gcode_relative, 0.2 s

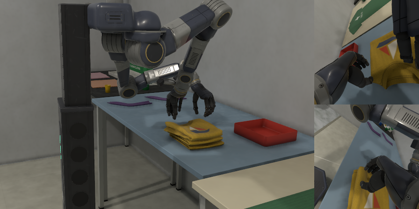R 322 146 118, 0 0 -100, 5 100 0, 38, tips 15 20 124, 21 73 125, 4 73 125, -13 74 122, -28 76 109. L 486 188 104, 2 1 -100, -46 89 0, 38, tips 15 -21 124, 21 -73 126, 4 -74 125, -12 -74 121, -28 -76 109. Base. Camera -248 -1291 564, 32 92 -25, 95 -32 2

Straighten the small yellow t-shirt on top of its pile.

T1 G91 G1 X4.9 Y7.6 Z-1.2 A0.2 B0.1 C3.2 S37.9
T2 G91 G1 X-1.0 Y0.2 Z-2.6 A0.1 B-0.7 C-5.2 S37.9
